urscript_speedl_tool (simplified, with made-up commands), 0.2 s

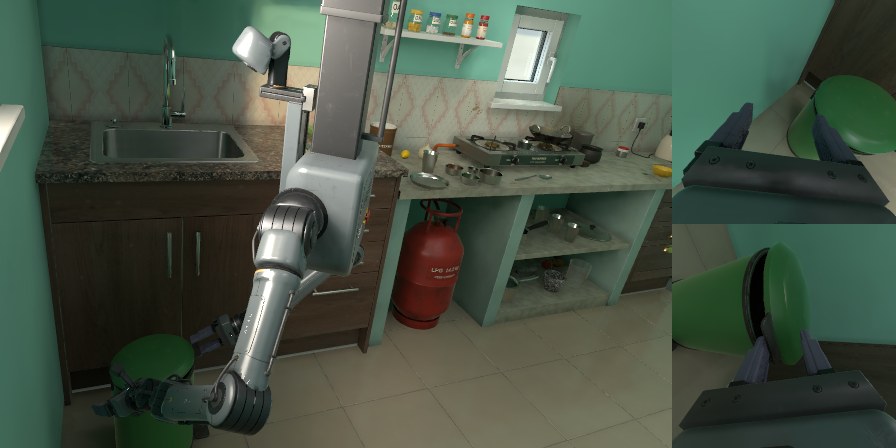R -303 1076 1306, -85 41 -34, -38 -91 -15, 45. L -442 1018 994, -67 57 47, 54 -6 84, 83. Base. Camera 1481, 6 41 91, 99 -13 0

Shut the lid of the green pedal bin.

right: speedl(in_tool([0.002, -0.055, 0.015, -0.05, 0.00, 0.00]), a=5)
right: rq_move(133)
left: speedl(in_tool([0.000, 0.000, 0.000, 0.00, 0.00, 0.00]), a=5)
left: rq_move(29)
set_base([0.000, 0.000, 0.00])
